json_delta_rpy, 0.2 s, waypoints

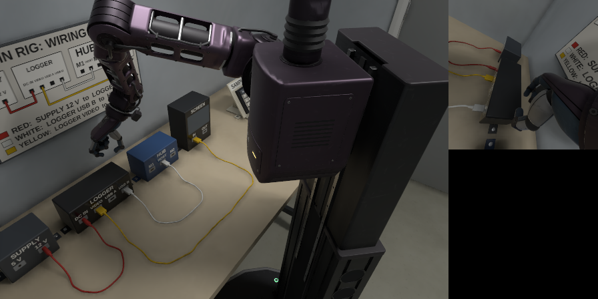R 476 -268 145, -4 8 -100, 93 36 -1, 16, tips 14 20 91, 14 60 92, 5 37 62, -8 33 56, -18 33 50. Base. Camera 245 472 730, -11 -77 -63, -99 14 0

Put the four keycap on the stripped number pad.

{"arm": {"position": {"x": 31.0, "y": -24.3, "z": -17.8}, "rotation": {"roll": 0.4, "pitch": -0.6, "yaw": 10.0}, "thumb": {"thumb_x": 0.0, "thumb_y": 0.1, "thumb_z": 0.0}, "index": {"index_x": -0.3, "index_y": 0.0, "index_z": -0.1}, "middle": {"middle_x": -0.2, "middle_y": -0.6, "middle_z": -0.5}, "ring": {"ring_x": -0.1, "ring_y": 0.1, "ring_z": -0.9}, "little": {"little_x": 0.5, "little_y": 0.0, "little_z": -0.9}}, "base": {"forward": 0.4, "left": 0.3, "turn_left": 0.0}}
